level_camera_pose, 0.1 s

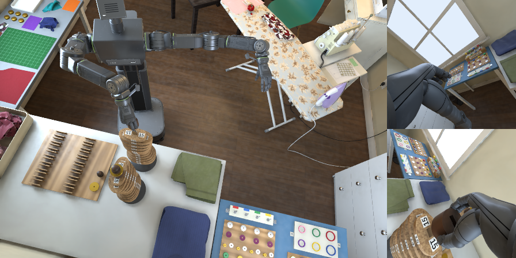R -200 1026 499, -1 100 0, 36 1 -93, 47, tips 13 8 104, 20 68 105, 6 69 105, -9 36 47, -18 36 42. L 457 1079 787, 6 95 -30, -20 30 93, 81, tips 13 10 103, 18 -89 104, 3 -90 105, -11 -90 102, -24 -88 86. Base. Camera 1569, 7 90 42, 100 -8 0
R450756375499600500536501407047t500500500i500500500m500500500r500500500l500500500 L614770447506595470480530593081t500500500i500500500m500500500r500500500l500500500 B500500500

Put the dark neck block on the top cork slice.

R449757373499600500536500407033t501516499i498492499m500492498 L614770447506595470481530593081
